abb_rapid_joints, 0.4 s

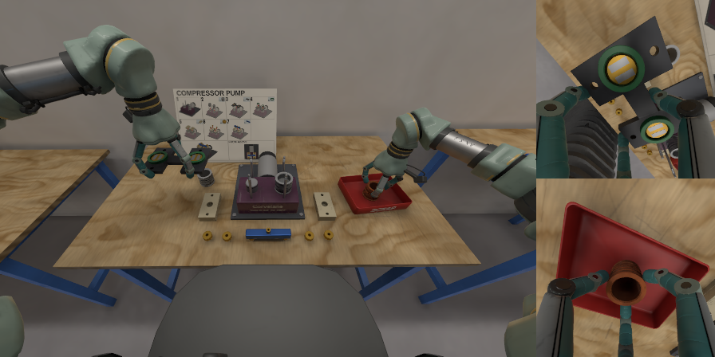R joints 83 54 -84 84 -129 109 84, 538 -382 52, 0 0 -100, -1 100 0, 56, tips 0 -35 146, 32 18 146, -31 18 146. L joints 112 47 -96 104 -113 118 18, 471 249 214, 0 0 -100, 100 1 0, 92, tips 0 45 150, 49 -32 147, -48 -33 148. Torso joints 292. Base. Head 0 45. Camera 108 0 529, 70 0 -71, 0 -100 0
T_ROB_R: MoveAbsJ [83.2,54.2,-83.8,84.5,-129.3,109.2,84.4], vmax, fine, tool0;
T_ROB_R: g_MoveTo 55.7;
T_ROB_R: Set_thumb [0.0,-35.3,146.3];
T_ROB_R: Set_index [31.6,17.9,146.2];
T_ROB_R: Set_middle [-31.0,18.2,146.4];
T_ROB_L: MoveAbsJ [111.8,47.4,-95.9,104.3,-113.3,118.4,17.7], vmax, fine, tool0;
T_ROB_L: g_MoveTo 92.4;
T_ROB_L: Set_thumb [0.0,45.1,149.8];
T_ROB_L: Set_index [49.2,-32.4,146.7];
T_ROB_L: Set_middle [-48.4,-32.8,148.3];
Set_torso [292.0];
Set_base [0.0,0.0,0.0];
Set_head [0.1,45.1];

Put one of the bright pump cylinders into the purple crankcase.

T_ROB_R: MoveAbsJ [89.1,48.1,-84.3,85.1,-130.0,116.0,87.7], vmax, fine, tool0;
T_ROB_R: g_MoveTo 73.7;
T_ROB_R: Set_thumb [0.0,-44.6,146.3];
T_ROB_R: Set_index [38.1,21.9,146.2];
T_ROB_R: Set_middle [-38.6,22.7,146.4];
T_ROB_L: MoveAbsJ [112.0,47.5,-95.9,104.4,-113.3,118.4,17.7], vmax, fine, tool0;
T_ROB_L: g_MoveTo 77.1;
T_ROB_L: Set_thumb [0.0,27.6,146.9];
T_ROB_L: Set_index [47.7,-25.4,146.8];
T_ROB_L: Set_middle [-44.2,-22.4,148.6];
Set_head [0.2,45.0];
